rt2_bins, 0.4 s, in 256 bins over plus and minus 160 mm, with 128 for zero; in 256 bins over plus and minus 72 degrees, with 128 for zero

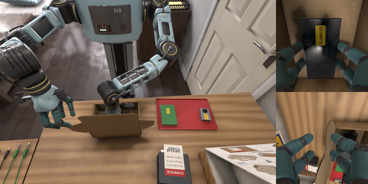R 606 -147 1046, 20 14 -97, -98 0 -20, 30, tips 19 -23 131, 19 23 132, -19 23 131, -19 -23 131. L 511 -1 843, -1 1 -100, 100 -1 -1, 58, tips 18 34 131, 19 -40 131, -19 -40 131, -19 35 131. Base. Camera 836 86 1478, -61 4 -79, 6 100 0

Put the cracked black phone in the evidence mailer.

0 128 128 128 128 128 128 187 128 128 128 128 128 128 128 128 128 128 128 128 128 128 118 128 128 128 157 128 128 128 128 128 128 128 128 128 128 128 128 128 128 128
